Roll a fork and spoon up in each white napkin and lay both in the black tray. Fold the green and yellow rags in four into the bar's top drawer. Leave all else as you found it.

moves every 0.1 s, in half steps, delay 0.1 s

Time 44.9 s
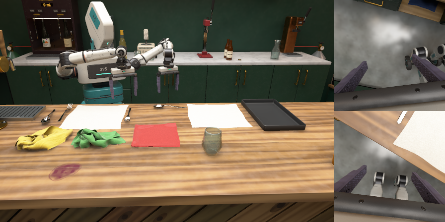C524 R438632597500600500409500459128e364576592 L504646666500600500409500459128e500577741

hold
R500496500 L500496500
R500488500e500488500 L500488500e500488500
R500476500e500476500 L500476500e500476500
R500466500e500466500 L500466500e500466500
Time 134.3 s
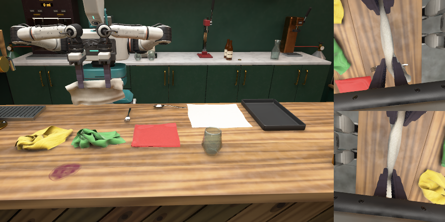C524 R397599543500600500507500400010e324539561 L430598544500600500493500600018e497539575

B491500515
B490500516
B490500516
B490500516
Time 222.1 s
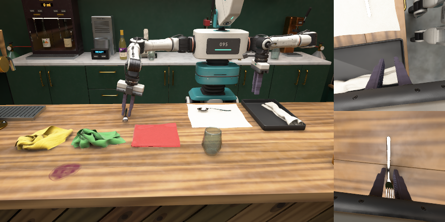C524 R449636541479598500598521494022e458560615 L625616573499600500495500600028e696548600

hold
hold
hold
R500500500500500500494
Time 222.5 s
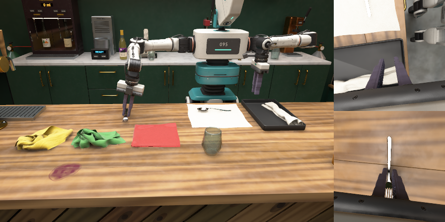C524 R449636541479598500598521494015e458560615 L625616573499600500495500600028e696548600

hold
R500500500500500500492
hold
hold
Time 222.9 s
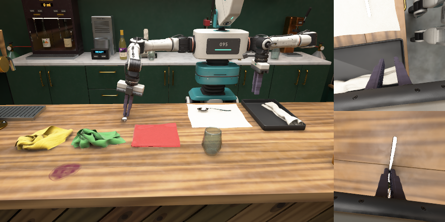C524 R449636541479598500598521494006e458560615 L625616573499600500495500600028e696548600

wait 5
R501470502498504499500
R507444504498508499500e497476510
R513442505500508500500e499480502
R515456504502510501500e502486499
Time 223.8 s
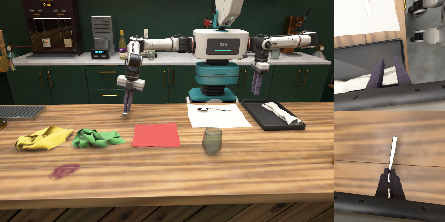C524 R450629542479598499597520490006e457557617 L625616573499600500495500600028e696548600

R521478508500516500500
R529490508501522498500
R539496510501526498500
R549498509499526498500
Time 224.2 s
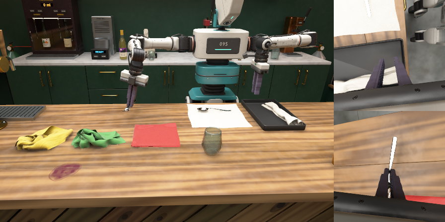C524 R456624543480598503595520477006e458555616 L625616573499600500495500600028e696547600

R560498509499526498500
R569496512501526498500
R577498514501524498500
R583498514501524498500
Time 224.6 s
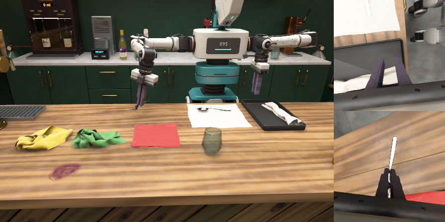C524 R470623546482598505589519458006e459555614 L625616573499600500495500600028e696547600

R589498515499526498500
R593498514499526498500e517490475
R597498515501526498500e523488469
R602498514501526498500e528488464
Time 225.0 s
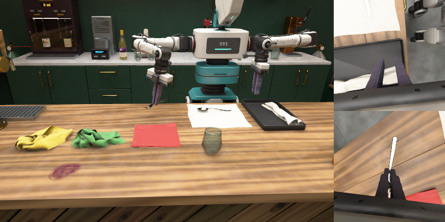C524 R490623549484598508580517442006e462554609 L625616573499600500495500600028e696547600

R602498514501526498500
R602498514499526498500
R601500516499526498500
R599498516499526498500
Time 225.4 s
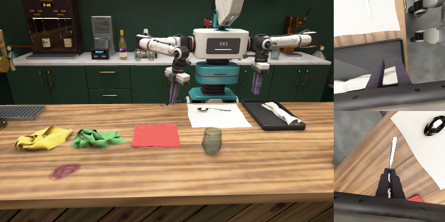C524 R513623552487599510567516427006e469552601 L625616573499600500495500600028e696547600

R598498513499526498500e541492463
R595500515501526498500e545492462
R590500513501526498500e544492466
R584500512499526498500
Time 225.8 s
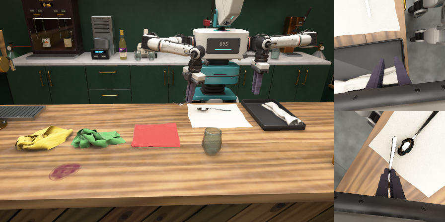C524 R534622556490599512551516415006e478551592 L625616573499600500495500600028e696547600

R576498510499526498500
R570498510499526498500
R561500510499526498500
R551502509499524498500
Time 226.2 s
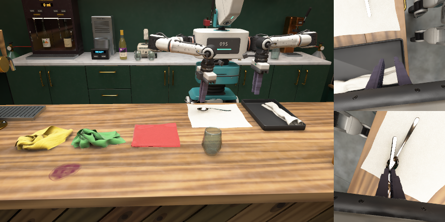C524 R551622558494599513533514407006e488551586 L625616573499600500495500600028e696547600

R542504507499518498500
R536506505499514498500e523494490
R534512505498512499500e521496491
R530518504498512499500
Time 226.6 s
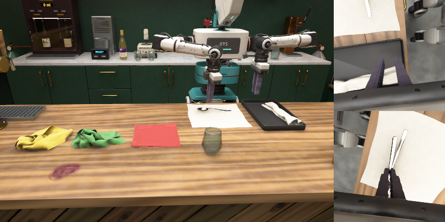C524 R560623560497599512520513403006e493550583 L625616573499600500495500600028e696547600

R526522505498512499500
R520520503498512499500 L500500500
R514512504
hold
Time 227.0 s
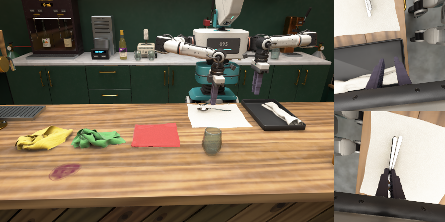C524 R565628561498599511512512401006e497552581 L625616573499600500495500600028e696547600

R500500500
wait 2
R500504500
R501510498
R502514499502500501500
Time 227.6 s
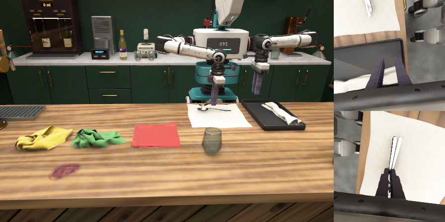C524 R566628561498599511512511401006e498552581 L625616573499600500495500600028e696547600

R502512499
R502512499
R502512499500502500500
hold
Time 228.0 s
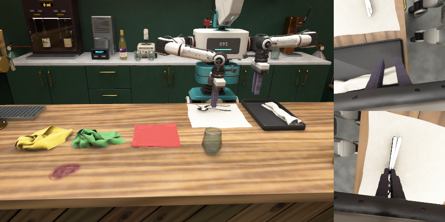C524 R566631560498599512512512401006e499554580 L625616573499600500495500600028e696547600

hold
hold
R500500500500500500516
hold
hold
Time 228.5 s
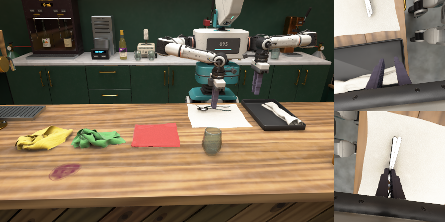C524 R566632560498599512511513401006e499555580 L625616573499600500495500600028e696547600

hold
hold
hold
hold
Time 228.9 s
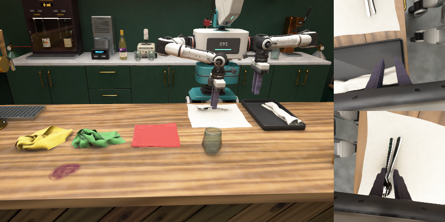C524 R566632560498599512511513401022e499555580 L625616573499600500495500600028e696547600

hold
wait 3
R500480500 L496500501499500498500
R500462500 L489500501
R500462500 L483502502
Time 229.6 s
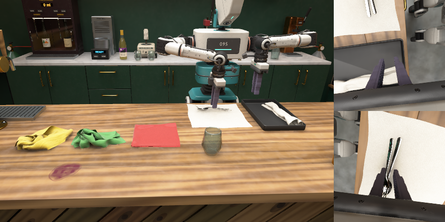C524 R566629560498599512511512401022e499554580 L625616573500600500495500600028e695547600

R500474500498498499500 L479502503
R493488502496500499500 L470504503
R487498509496502499503 L460506504
R476500519494504498500e469490515 L449510505e454496471
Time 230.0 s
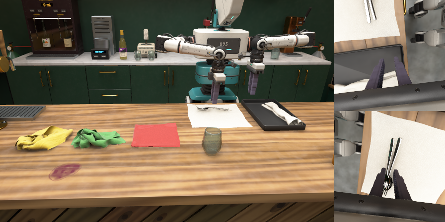C524 R565625561498599510511510401022e497551581 L619617574500600500495500600028e691547597

R469502525494504498500 L440514507e448494470
R463502530494504498500 L433518509e440500468
R460502533494504500500 L430520508e438504469
R460504533494504500500 L432520507
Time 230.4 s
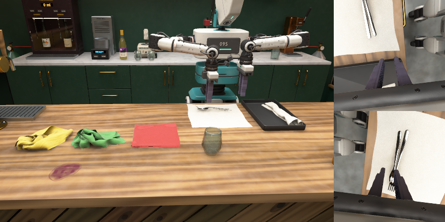C524 R558625566500600505508505400025e489550585 L605620576501600500496500600028e680546590

R463504532496504499503 L438522507
R468504527496504499500 L451522506
R474506522496502501500 L461522506
R483510518 L472522503
